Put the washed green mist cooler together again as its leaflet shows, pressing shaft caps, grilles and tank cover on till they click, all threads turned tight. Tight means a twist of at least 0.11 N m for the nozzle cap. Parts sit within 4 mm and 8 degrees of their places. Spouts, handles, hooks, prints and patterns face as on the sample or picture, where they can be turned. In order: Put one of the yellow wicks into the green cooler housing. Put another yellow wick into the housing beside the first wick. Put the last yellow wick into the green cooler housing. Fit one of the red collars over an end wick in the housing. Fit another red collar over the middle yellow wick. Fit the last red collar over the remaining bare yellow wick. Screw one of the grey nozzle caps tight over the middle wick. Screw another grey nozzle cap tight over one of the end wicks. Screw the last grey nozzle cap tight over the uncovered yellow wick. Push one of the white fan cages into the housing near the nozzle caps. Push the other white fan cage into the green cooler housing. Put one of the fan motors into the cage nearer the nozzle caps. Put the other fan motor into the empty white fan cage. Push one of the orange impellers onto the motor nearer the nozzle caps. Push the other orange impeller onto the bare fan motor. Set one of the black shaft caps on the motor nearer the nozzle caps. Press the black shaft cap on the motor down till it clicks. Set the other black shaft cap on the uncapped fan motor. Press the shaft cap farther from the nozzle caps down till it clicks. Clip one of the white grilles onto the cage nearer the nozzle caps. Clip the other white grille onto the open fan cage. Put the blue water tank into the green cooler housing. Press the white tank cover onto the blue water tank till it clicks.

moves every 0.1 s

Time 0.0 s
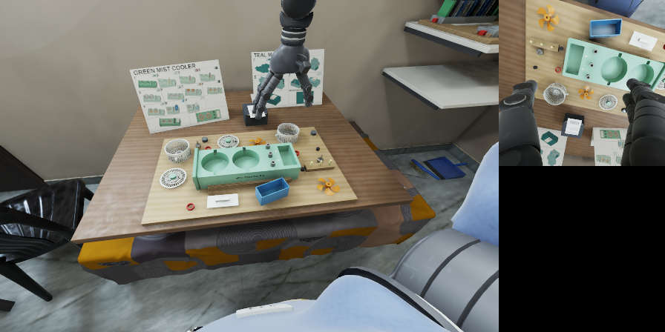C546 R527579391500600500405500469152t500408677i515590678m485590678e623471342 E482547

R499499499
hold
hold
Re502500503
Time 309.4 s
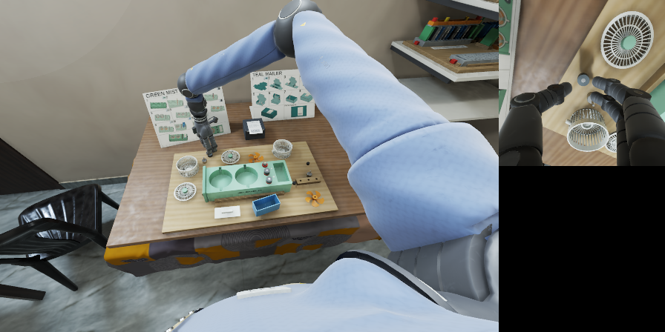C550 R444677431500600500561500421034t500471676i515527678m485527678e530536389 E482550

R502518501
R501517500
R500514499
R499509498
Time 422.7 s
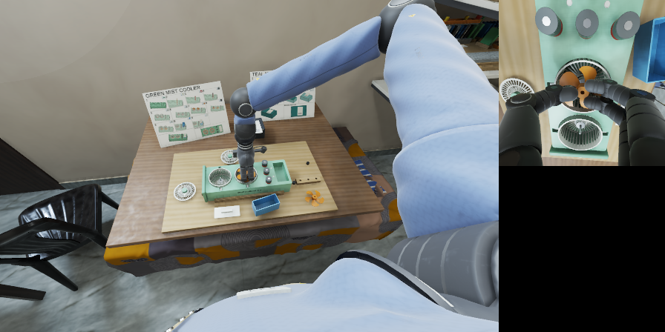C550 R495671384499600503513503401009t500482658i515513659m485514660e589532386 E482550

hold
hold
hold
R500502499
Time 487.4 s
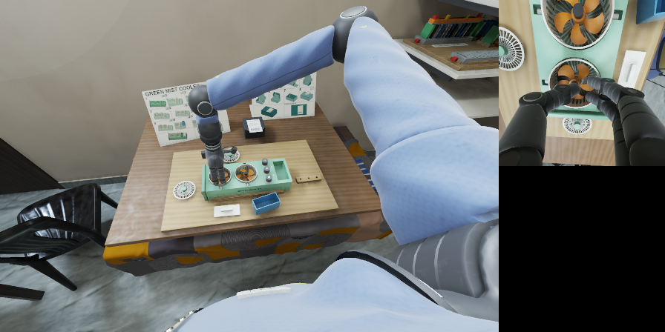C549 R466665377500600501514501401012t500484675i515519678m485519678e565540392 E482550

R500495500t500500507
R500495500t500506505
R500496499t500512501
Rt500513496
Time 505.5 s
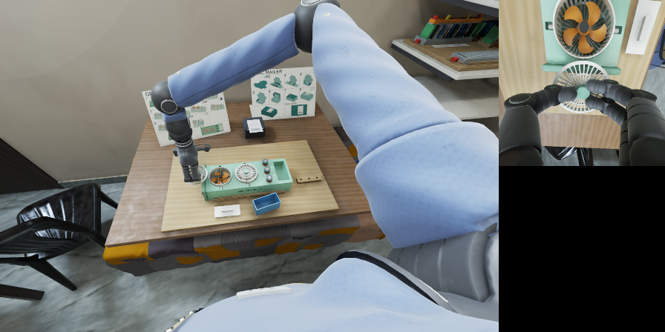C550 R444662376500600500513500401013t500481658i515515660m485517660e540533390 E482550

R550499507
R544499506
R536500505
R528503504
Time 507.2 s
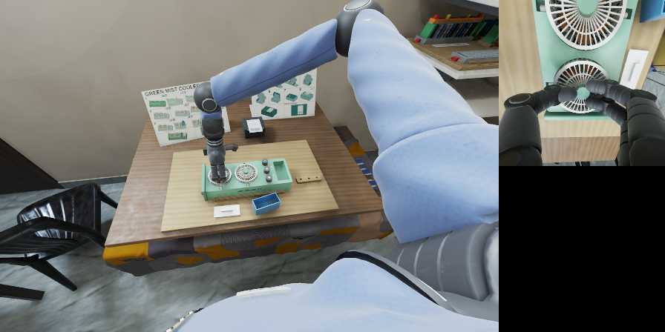C550 R466667380498600494513494401013t500481658i515515660m485517660e566536391 E482550

hold
hold
R499503499t500504499m500494496
R500507499
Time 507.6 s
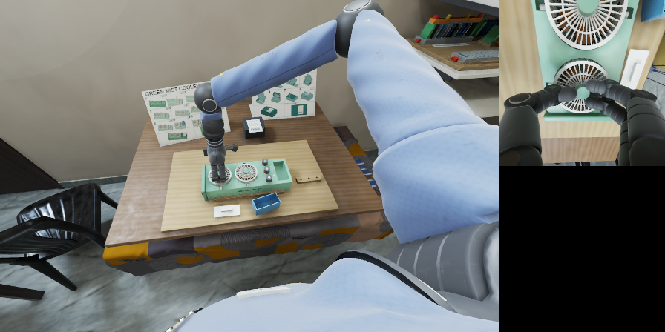C550 R466668380498600494513494401013t500481658i515515660m485516660e566536391 E482550

R500508499
R500511499
R500514499t500505498m500495499
R500517499
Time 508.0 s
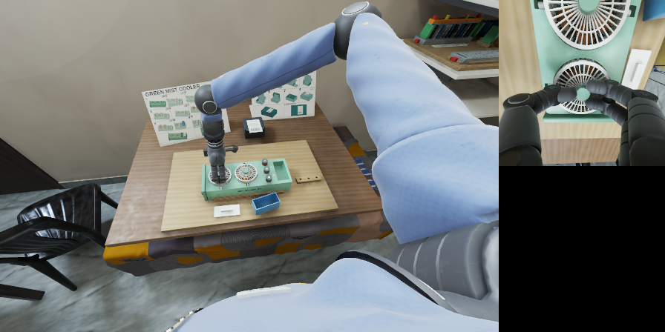C549 R466669381498600494513495401013t500481656i515516658m485517658e565538392 E482550

hold
R500515498
hold
R500514498
R500509498
R500503498
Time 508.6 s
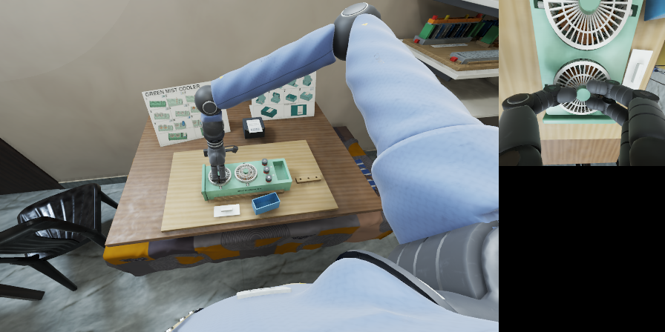C549 R466669381498600494513495401013t500481655i515516658m485517658e565538392 E482550

R500499498
R500496498
R500496498
hold
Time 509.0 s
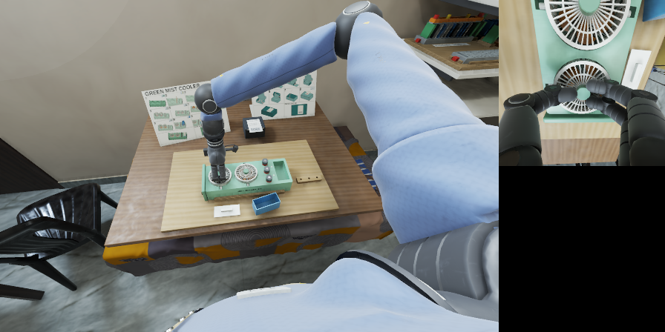C550 R466668380498600494513494401013t500481657i515516660m485517661e566537391 E482550

hold
Rt500503499i500497498m500497498
Rt500500499i500501500m500501500
Rt500499500i500502500m500502500
Rt500497500i500503500m500503500
Rt500496500i500504500m500504500
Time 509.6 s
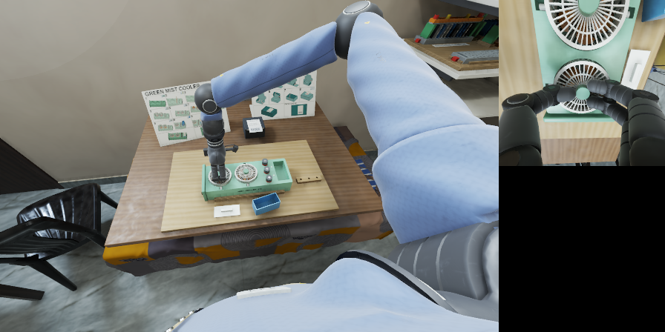C550 R466668380498600494513494401017t500479657i515518660m485519661e566537391 E482550

Rt500493500i500508500m500507500
Rt500496501
Rm500503499
hold
hold
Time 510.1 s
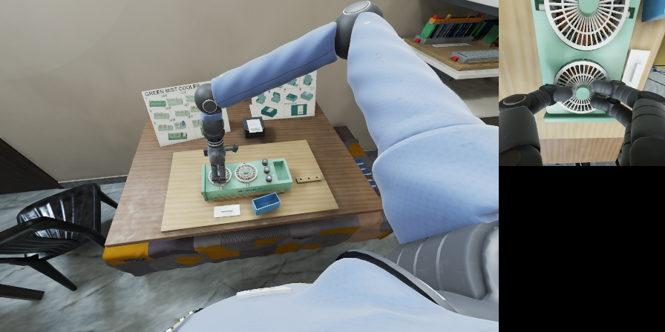C550 R466668380498600494513494401029t500474658i515525660m485525660e566537391 E482550

R499497498
R499494498
R499488499
R499482499
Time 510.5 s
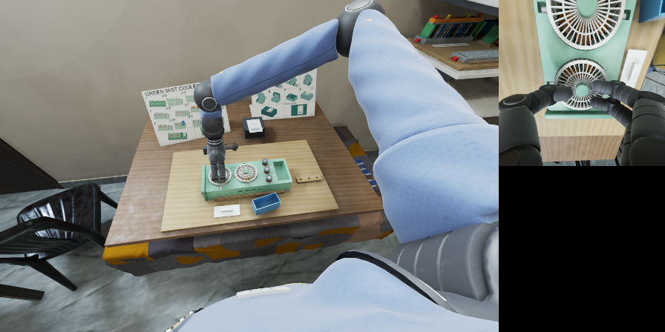C550 R466665380498600494513494401029t500474658i515525660m485525660e567536391 E482550

R499479499501500499500e499484498
R499480498504500498500e494482498
R498484498505500498500
R499489498503500499500
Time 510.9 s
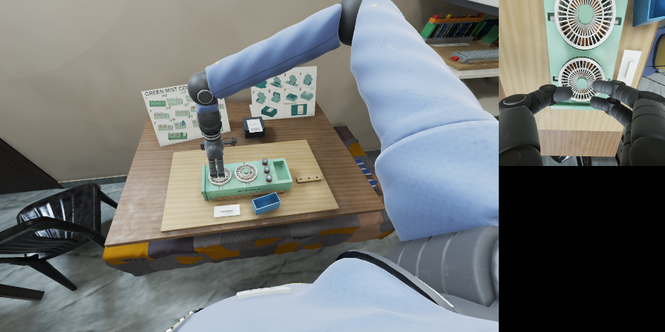C550 R466657380500600499513499401029t500474658i515525660m485525660e565529390 E482550

R500494499502500499500
R500497499
hold
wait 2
Rt500492508i500507507m500508507
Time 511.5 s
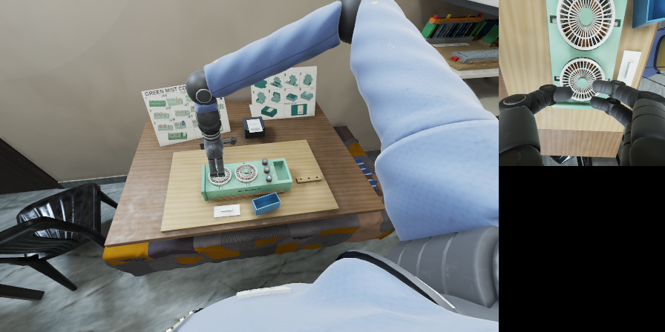C550 R466657380500600500513500401029t500474658i515525660m485525660e564527390 E482550

Rt500473519i500527518m500528518
Rt500452520i500550519m500550519
Rt500451510i500555509m500555509
Rt500465500
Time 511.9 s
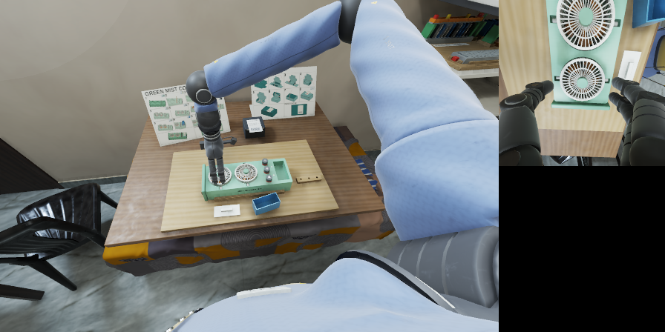C550 R466657380500600500513500401122t500428680i515573681m485573681e564527390 E482550

Rt500480496i500518497m500518497
hold
hold
R503497497t500504500i500496500m500496500
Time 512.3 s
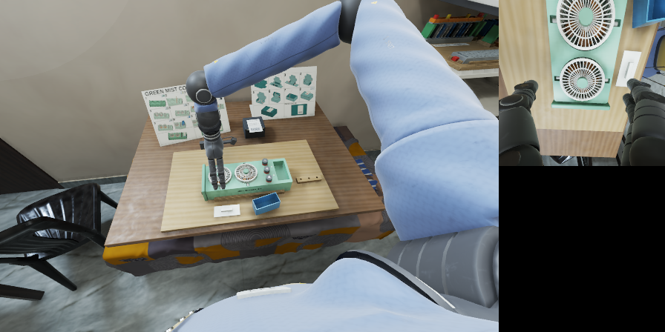C550 R466657380500600500513500401152t500409676i515591678m485590678e564527390 E482550

R507496494500502500500t500514500i500488500m500488500
R514496490500506500500i500489500m500488500
R520497487500510500500t500510499i500490499m500489499
R522498485500514500500t500506500i500492500m500496500
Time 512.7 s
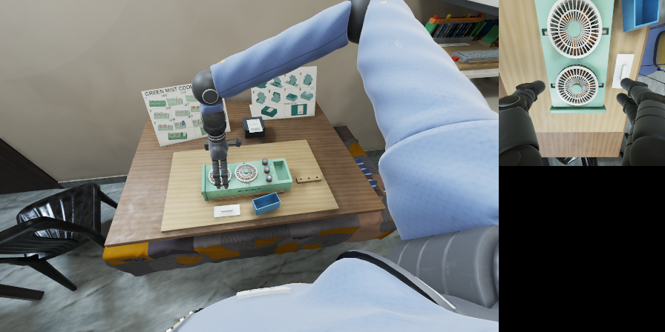C550 R471656377500600500507500400134t500422677i515579679m485578678e571527389 E482550

R521499486500517500500i500496500m500496500
R519499488500517500500t500498500i500497500m500497500
R519500488500517500500t500499500e519503497
R519500487500517499500t500498500i500501500m500499500
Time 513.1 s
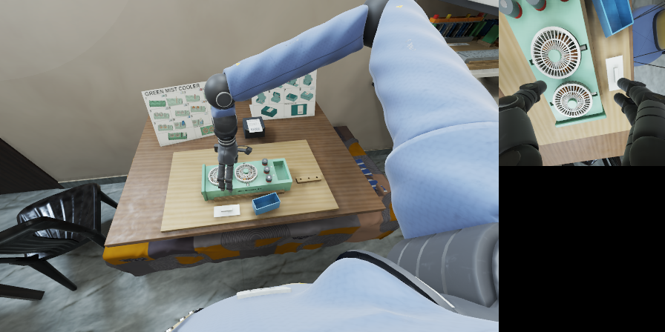C550 R481656371500600501479500402125t500424677i515572678m485572678e579529388 E482550

R519499487500517499500t500507501i500495501m500495501
R519500487499517500500t500502500i500499500m500499500
R519500488499517500500t500507501i500495501m500495501
R519500488500517500500t500498499i500502499m500501499
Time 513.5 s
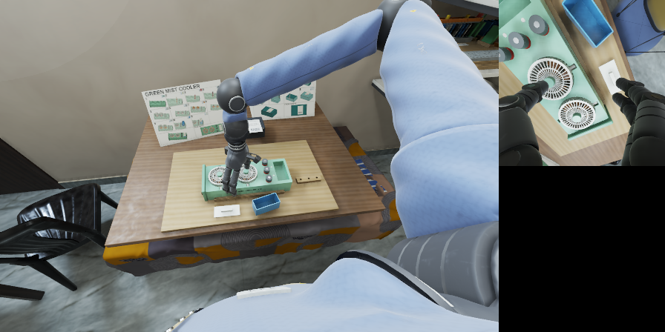C550 R489657366500600500454500411119t500429677i515570679m485570679e587531387 E482550

R519500487500517500500t500498499i500501499m500502499
R519501487500517499500i500502499e518503495
R519501487500517499500e518502495
R518501488500517500500e521504494
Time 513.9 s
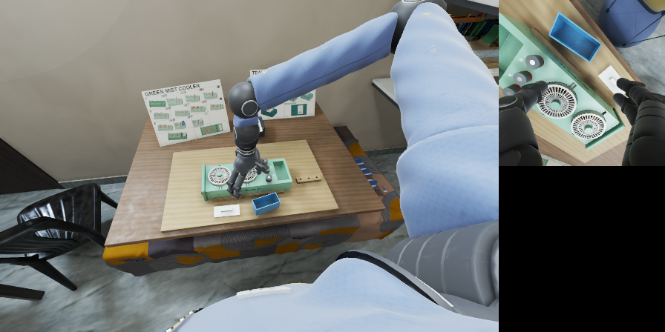C550 R498657361500600500433500426122t500427676i515571678m485571678e595532385 E482550

R518501488500517500500
R519502487499517500500
R519503487500517500500
R519504487500517500500
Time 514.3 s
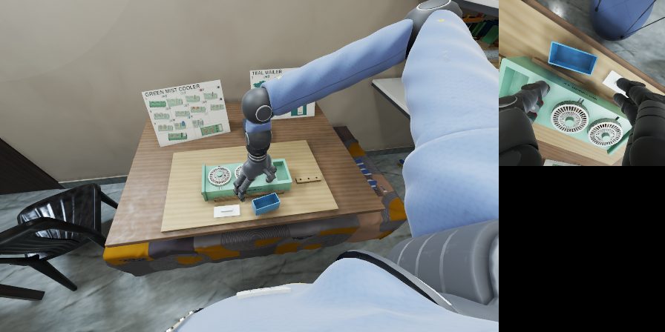C550 R506659357500600500416500446122t500427676i515571678m485571678e603535382 E482550

R519506487500516499500
R518508488500512499500
R515510490500508500500e517508493
R509510493500505500500
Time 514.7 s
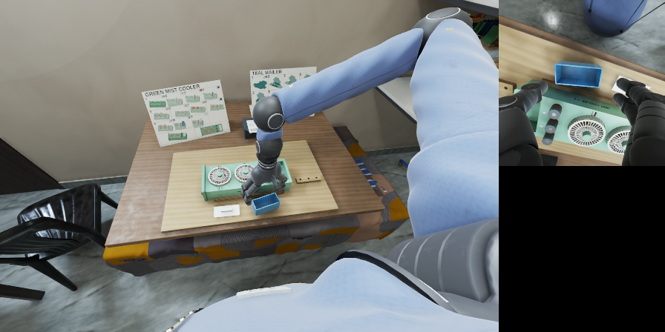C550 R513662353500600500408500462122t500427676i515571678m485571678e610538380 E482550

R503507496
R501503498
hold
hold
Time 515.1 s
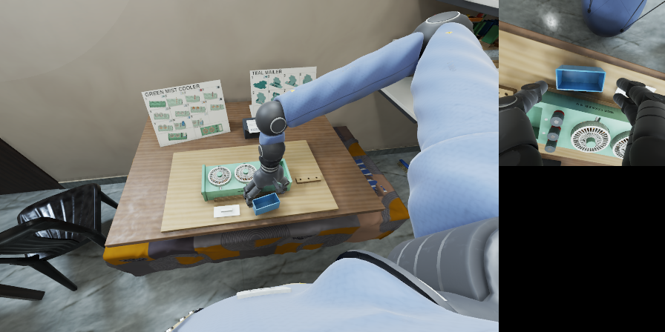C550 R515665351500600500407500465122t500427676i515571678m485571678e611540379 E482550

hold
hold
R500503499
R500508499
R501514499
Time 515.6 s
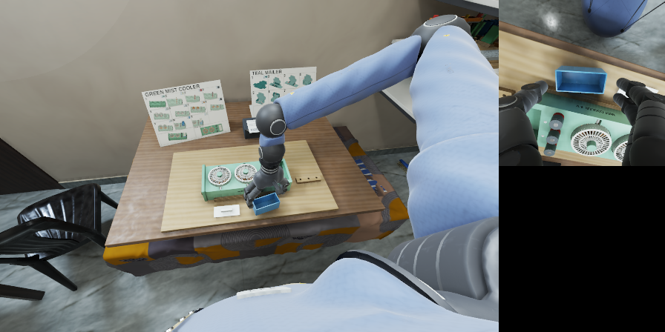C550 R516668352500600500407500465122t500427676i515571678m485571678e611541380 E482550

R501517499
R500517499
R499514499500500500500
R499510498
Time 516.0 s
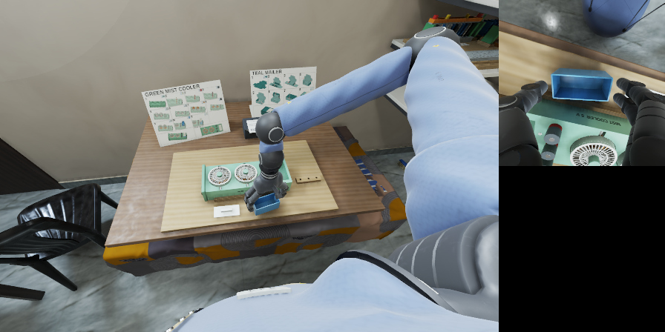C550 R516675351500600500407500464122t500427676i515571678m485571678e610547380 E482550

R499505499
R499501499
R499500499
hold
hold
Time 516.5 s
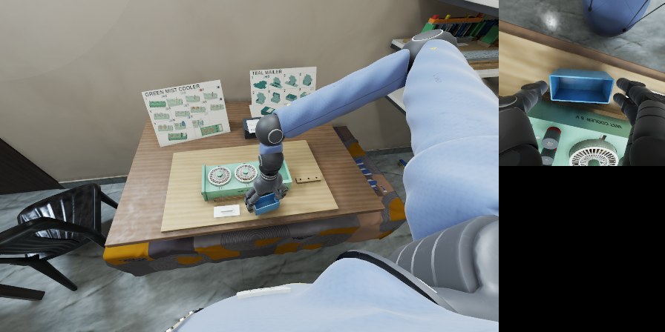C550 R516676352500600500407500464122t500427676i515571678m485571678e610548380 E482550

Rt500506500i500496500m500495500
Rt500514500i500488500m500487500
Ri500488500m500487500
Rt500505500i500489500m500494500
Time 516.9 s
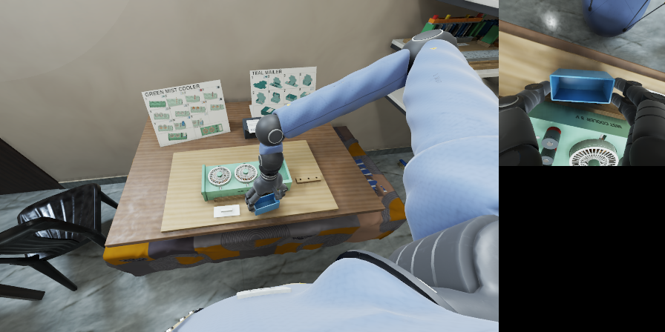C550 R516676352500600500407500464106t500435676i515564678m485563677e610548380 E482550

Rt500501501i500497501m500496501
Rt500510501i500493501m500491501
R500498499t500517501i500489501m500487501
R500494499e503496498
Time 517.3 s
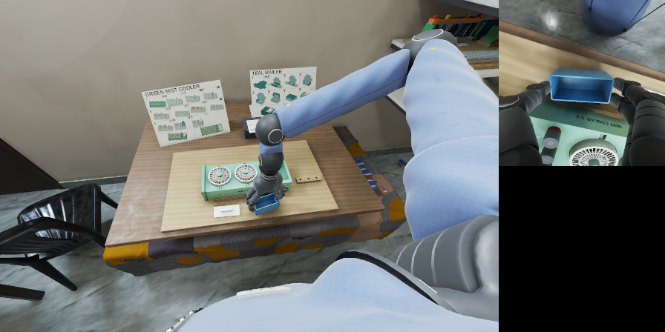C550 R516676352500600500407500464105t500435677i515562678m485562678e610548380 E482550

R499488499500499500500t500520500i500484500m500483500e504490498
R499477498500496500500e508485496
R499469498500492500500e509479495
R499468498500487500500
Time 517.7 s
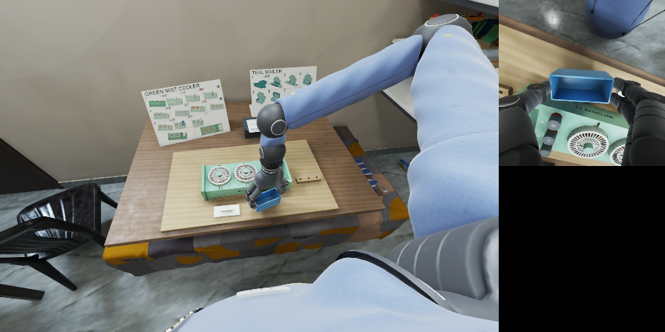C550 R516665351500600500410500456104t500435677i515562678m485562678e611541379 E482550

R499468499500483500500
R500472499500482499500
R499472501500482500500
R501474505500482500500
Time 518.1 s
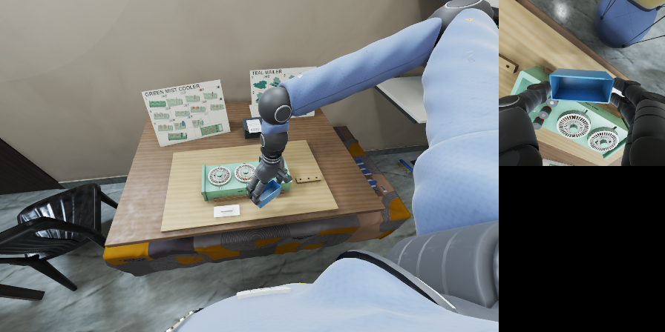C550 R516654352499600500425500434104t500435677i515562678m485562678e614533377 E482550

R505477510500482499500e514485491
R508484515500482499500e519489489
R510492520500482500500e522496487
R512497522500482500500
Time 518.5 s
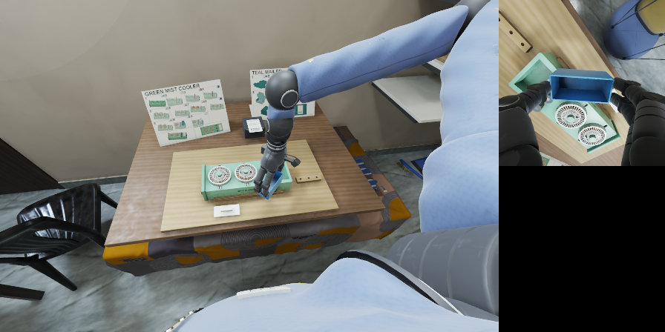C549 R520648360500600500446500416104t500435677i515562678m485562678e620528373 E482550

R512498524500483499500
R512499523500482499500
R511499523500482500500
R511498523501482500500
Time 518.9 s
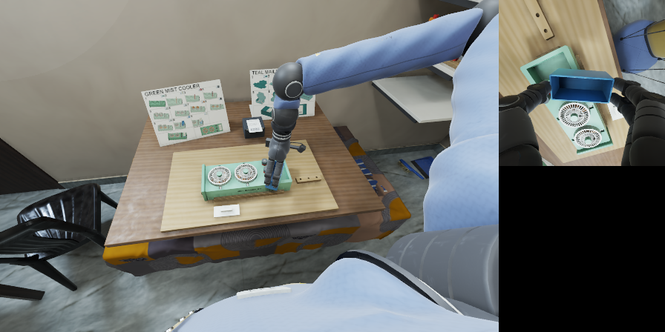C550 R526648371500600499471499404104t500435677i515562678m485562678e627529369 E482550

R512498522501482500500e514500491
R512498522501482500500
R511499523501482500500
R512500524501483499500
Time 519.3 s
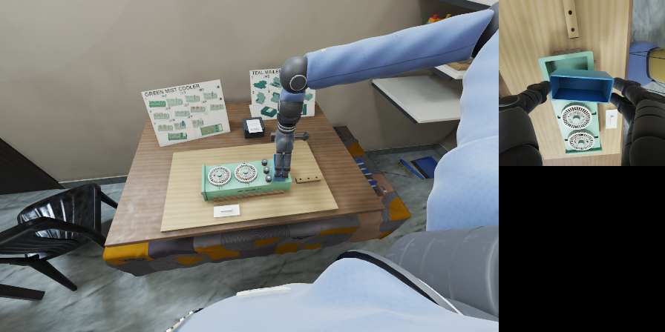C550 R531648381500600500498500400104t500435677i515562678m485562678e631529366 E482550

R512502524500484499500
R510509519500488500500
R507515513501493500500
R503513506e502505500
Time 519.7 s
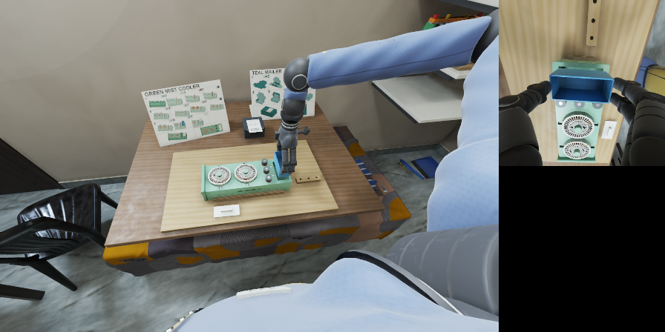C550 R535653389500600499513499401104t500435677i515562678m485562678e633532365 E482550

R500508500501499500500
R499503498
hold
hold
hold
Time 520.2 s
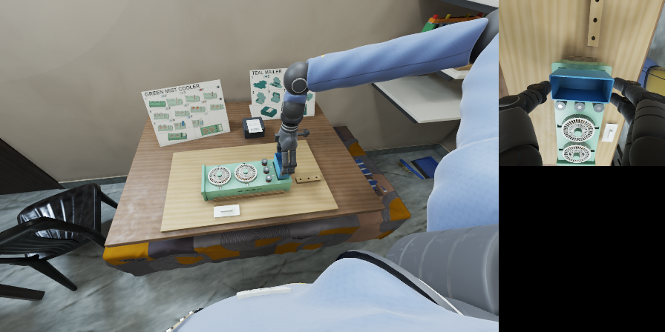C550 R535655389500600500514500401104t500435677i515562678m485562678e633532365 E482550

hold
R498501499
R498503499500499500500
R499505499
R500505499
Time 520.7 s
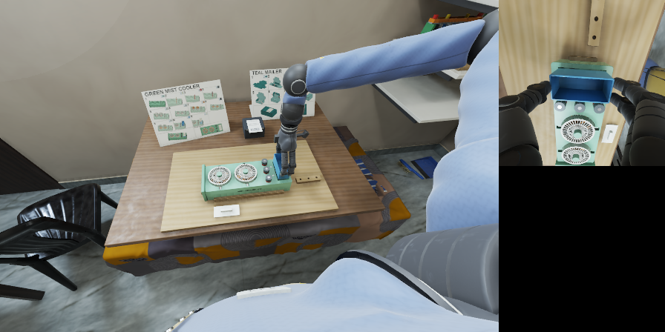C550 R535657389500600500515500401104t500435677i515562678m485562678e633533366 E482550

R500504499
R499502499
hold
hold
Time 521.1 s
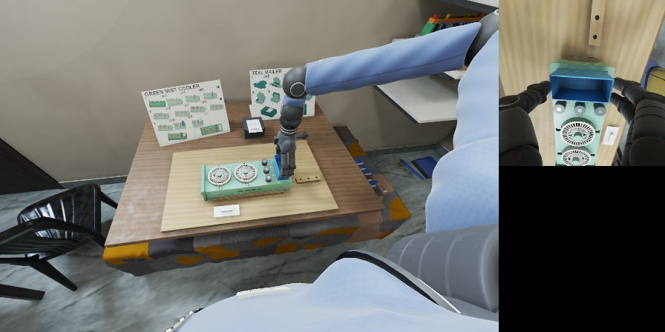C550 R535659389500600500515500401104t500435677i515562678m485562678e632534366 E482550

hold
R500503498
R500508498
R500512499
R499512500
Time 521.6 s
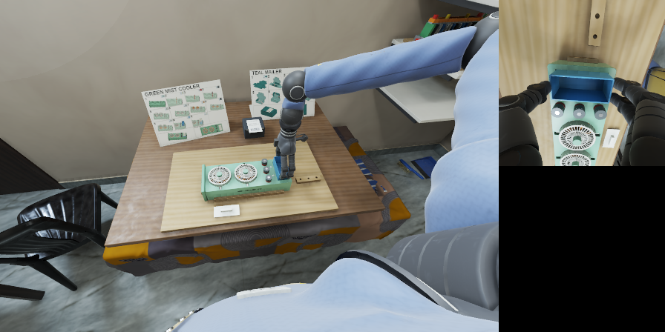C550 R535662389500600500515500401104t500435677i515562678m485562678e632536367 E482550

R499511499
R499508498
hold
hold
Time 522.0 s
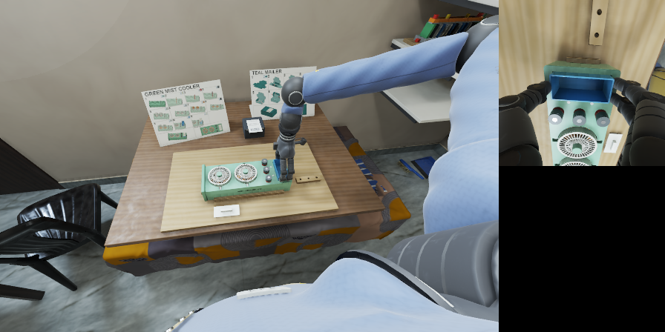C550 R535667389500600500515500401104t500435677i515562678m485562678e631538367 E482550

hold
hold
R499499499t500515500i500488500m500487500
Rt500505500i500496500m500496500
Rt500499500i500501500m500501500
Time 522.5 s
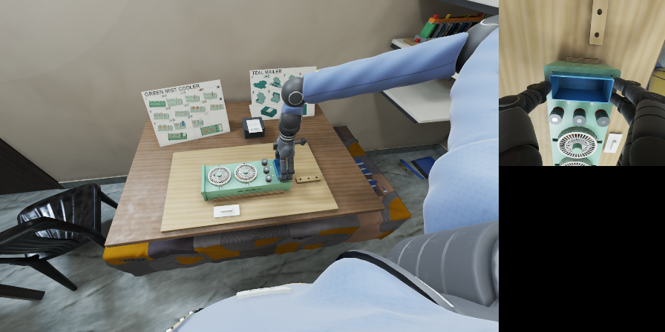C550 R535667389500600500515500401106t500434677i515562678m485562678e631538367 E482550

Rt500498500i500502500m500502500
Rt500497500i500503500m500503500
Rt500496500i500504500m500504500
Rt500494500i500508500m500508500
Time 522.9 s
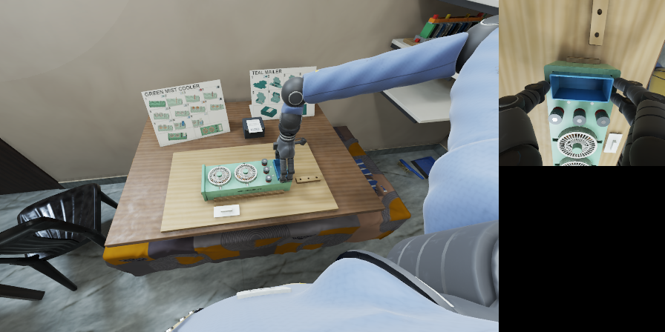C550 R535667389500600500515500401114t500430677i515566678m485566678e631538367 E482550

Ri500506500m500506500
Rt500498500
hold
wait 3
R500496499
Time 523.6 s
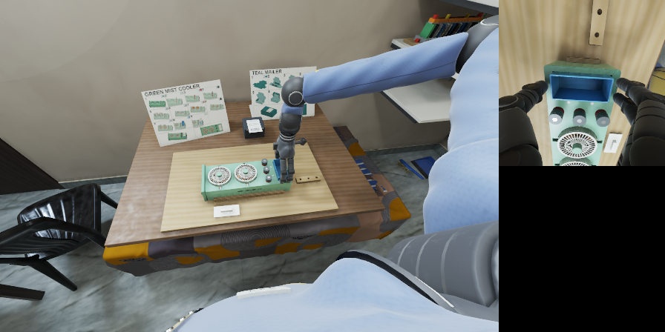C550 R535666389500600500515500401121t500427677i515571678m485571678e631538367 E482550

R500492499
R499488498
R499487498e501493498
R499489499
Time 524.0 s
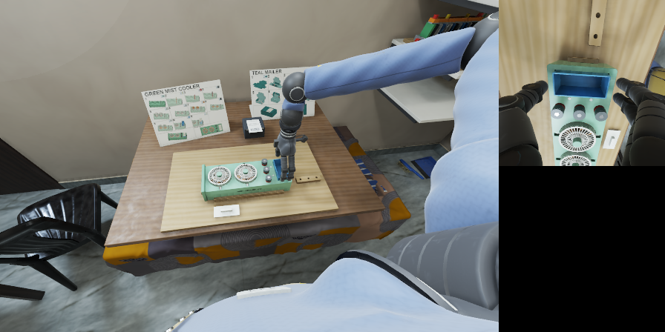C550 R535662389500600500515500401121t500427677i515571678m485571678e632536367 E482550

R499492499
hold
hold
hold
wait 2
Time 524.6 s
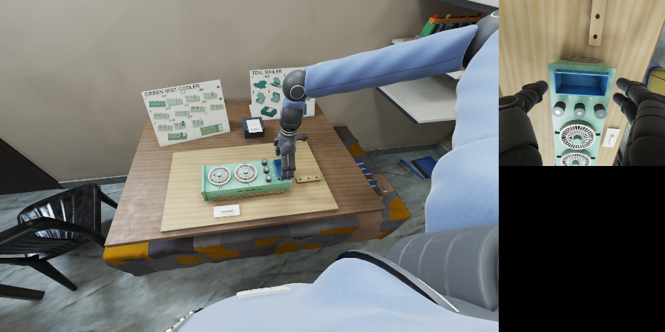C550 R535661389500600500515500401121t500427677i515571678m485571678e632535366 E482550

R496495497t500511500i500492500m500492500
R492492493500499500500t500514500i500489500m500488500
R483491487500495500500i500489500m500488500
R476493481500491500500i500489500m500488500
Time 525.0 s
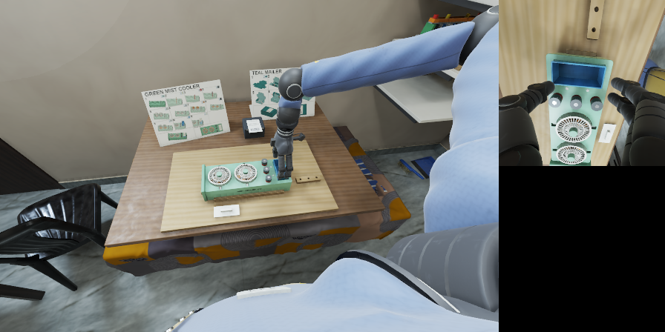C550 R530658386500600500519500402097t500440677i515560678m485559678e630534368 E482550

R472495479500487499500t500503500i500489500m500488500
R472495479500484500500t500503500i500488500m500488500e476494513
R472496479500482500500t500506500i500488500m500488500
R473497479500482500500t500508500i500488500m500490500
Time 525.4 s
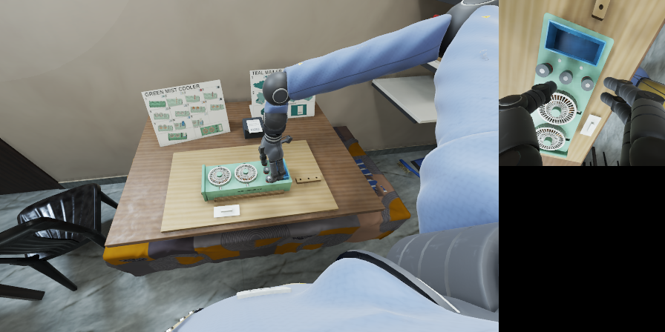C550 R518658377500600500543500410078t500445677i515546678m485545678e619531374 E482550

R473498478500482500500t500509500i500495500m500495500
R473498479500482500500t500511500i500495500m500496500
R473498479499482500500t500502500e475498511
R473498479499482500500t500510498i500489498m500489498e473497511
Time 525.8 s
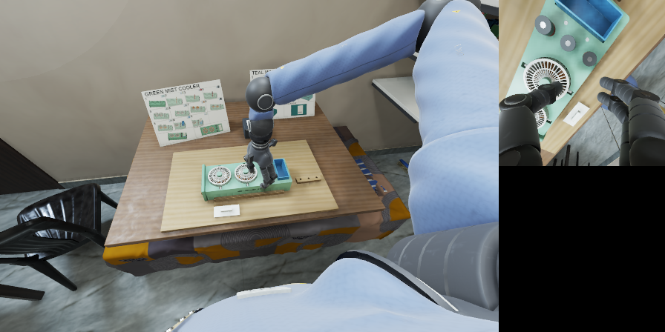C550 R507657368501600500566500425064t500454677i515540678m485540678e606530380 E482550

R473499479500483501500t500502500i500499500m500499500e473499510
R472499479500483501500t500513498i500493499m500493499
R473501478500482500500t500501501i500504501m500505501
R473501479500482500500
